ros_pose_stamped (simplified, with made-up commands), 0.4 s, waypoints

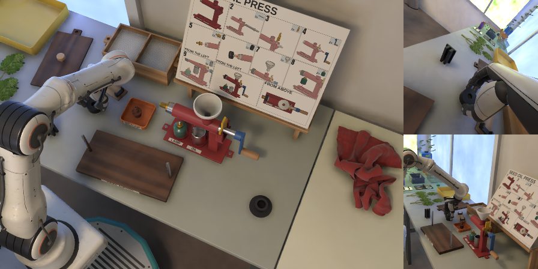R 501 248 26, -1 0 -100, -26 97 0, 44, tips 21 35 176, 34 101 178, 8 100 177, -14 60 80, -31 60 73. Base. Camera 127 -540 1307, 36 29 -89, 62 -78 0
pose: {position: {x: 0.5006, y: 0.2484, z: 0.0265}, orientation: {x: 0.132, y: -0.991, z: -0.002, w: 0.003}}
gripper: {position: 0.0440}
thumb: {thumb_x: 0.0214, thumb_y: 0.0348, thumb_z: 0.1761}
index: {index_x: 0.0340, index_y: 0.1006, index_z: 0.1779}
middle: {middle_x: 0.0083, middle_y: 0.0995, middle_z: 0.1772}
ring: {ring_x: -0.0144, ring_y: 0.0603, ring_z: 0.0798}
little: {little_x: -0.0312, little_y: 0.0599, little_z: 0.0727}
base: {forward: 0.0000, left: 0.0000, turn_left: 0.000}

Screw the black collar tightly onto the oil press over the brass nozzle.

pose: {position: {x: 0.5037, y: 0.2400, z: 0.0647}, orientation: {x: 0.153, y: -0.986, z: 0.056, w: 0.021}}
gripper: {position: 0.0292}
thumb: {thumb_x: 0.0253, thumb_y: 0.0715, thumb_z: 0.1642}
index: {index_x: 0.0315, index_y: 0.0800, index_z: 0.1727}
middle: {middle_x: 0.0079, middle_y: 0.0832, middle_z: 0.1718}
ring: {ring_x: -0.0147, ring_y: 0.0607, ring_z: 0.0793}
little: {little_x: -0.0307, little_y: 0.0599, little_z: 0.0726}
base: {forward: 0.0000, left: 0.0001, turn_left: 0.000}
